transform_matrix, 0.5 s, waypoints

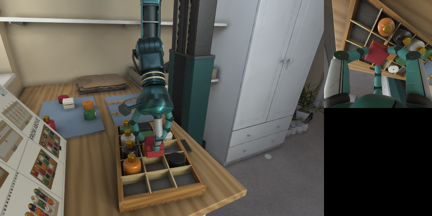R 213 359 878, 1 -1 -100, -19 -98 1, 53, tips 0 -34 152, 31 18 152, -31 18 152. Base. Camera 382 768 1179, -39 -82 -42, -91 42 3
matrix: 0.981 -0.192 0.006 0.213 -0.192 -0.981 -0.013 0.359 0.008 0.012 -1.000 0.878; gripper: 0.053; thumb: 0.000 -0.034 0.152; index: 0.031 0.018 0.152; middle: -0.031 0.018 0.152
base: 0.000 0.000 0.000

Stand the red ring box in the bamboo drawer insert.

matrix: 0.982 -0.188 0.001 0.208 -0.188 -0.982 -0.005 0.365 0.002 0.005 -1.000 0.855; gripper: 0.039; thumb: 0.000 -0.025 0.149; index: 0.017 0.010 0.148; middle: -0.018 0.010 0.147
base: 0.000 0.000 -0.001
